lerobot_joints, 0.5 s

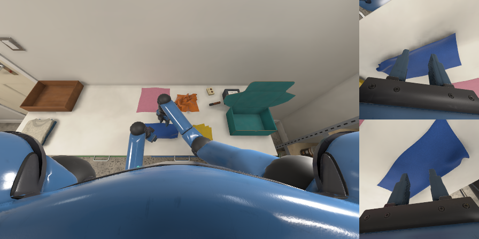R joints -36 25 73 10 -102 -106, 456 107 85, -15 10 -98, -58 -82 1, 40. L joints -4 -18 125 4 -98 -30, 350 182 83, 14 -9 -99, 57 82 1, 41. Torso joints 761. Base. Head 0 63. Camera 94 0 846, 46 0 -89, 0 -100 0
{"right_j1.pos": -36.3, "right_j2.pos": 25.3, "right_j3.pos": 73.5, "right_j4.pos": 9.9, "right_j5.pos": -102.2, "right_j6.pos": -106.5, "right_grip.pos": 43, "left_j1.pos": -3.6, "left_j2.pos": -17.9, "left_j3.pos": 124.6, "left_j4.pos": 4.5, "left_j5.pos": -98.1, "left_j6.pos": -30.4, "left_grip.pos": 43, "t1.pos": 760.6, "forward.pos": 0.0, "left.pos": 0.0, "turn_left.pos": 0.0, "pan.pos": 0.0, "tilt.pos": 62.9}

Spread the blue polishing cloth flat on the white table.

{"right_j1.pos": -37.8, "right_j2.pos": 32.3, "right_j3.pos": 59.0, "right_j4.pos": 10.5, "right_j5.pos": -98.5, "right_j6.pos": -123.8, "right_grip.pos": 43, "left_j1.pos": -9.9, "left_j2.pos": -17.2, "left_j3.pos": 121.0, "left_j4.pos": 1.3, "left_j5.pos": -91.1, "left_j6.pos": -7.3, "left_grip.pos": 43, "t1.pos": 760.6, "forward.pos": 0.0, "left.pos": -0.1, "turn_left.pos": 0.0, "pan.pos": 0.0, "tilt.pos": 62.9}
